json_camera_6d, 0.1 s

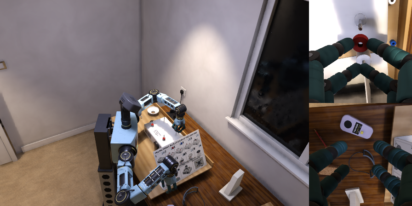R 82 505 1439, -2 80 60, -46 -54 71, 32, tips 19 -24 131, 19 24 131, -19 24 131, -19 -24 131. L 195 223 1962, -2 80 60, 93 -21 31, 14, tips 19 15 129, 19 -16 130, -19 -5 126, -19 5 126. Base. Camera 1607, 3 -80 -60
{"right": {"position": [0.082, 0.505, 1.439], "rotation": [-0.887, 0.259, -0.382, -0.461, -0.538, 0.706], "gripper": 0.032, "thumb": [0.019, -0.024, 0.131], "index": [0.019, 0.024, 0.131], "middle": [-0.019, 0.024, 0.131], "ring": [-0.019, -0.024, 0.131]}, "left": {"position": [0.195, 0.223, 1.962], "rotation": [-0.376, -0.563, 0.736, 0.926, -0.211, 0.312], "gripper": 0.014, "thumb": [0.019, 0.015, 0.129], "index": [0.019, -0.016, 0.130], "middle": [-0.019, -0.005, 0.126], "ring": [-0.019, 0.005, 0.126]}, "base": [0.000, 0.000, 0.000]}

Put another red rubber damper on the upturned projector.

{"right": {"position": [0.082, 0.505, 1.439], "rotation": [-0.887, 0.258, -0.382, -0.461, -0.538, 0.706], "gripper": 0.032, "thumb": [0.019, -0.024, 0.131], "index": [0.019, 0.024, 0.132], "middle": [-0.019, 0.023, 0.131], "ring": [-0.019, -0.023, 0.131]}, "left": {"position": [0.191, 0.218, 1.973], "rotation": [-0.376, -0.564, 0.735, 0.926, -0.212, 0.312], "gripper": 0.000, "thumb": [0.019, -0.004, 0.120], "index": [0.019, 0.016, 0.111], "middle": [-0.019, 0.014, 0.114], "ring": [-0.019, -0.014, 0.114]}, "base": [0.000, 0.000, 0.000]}
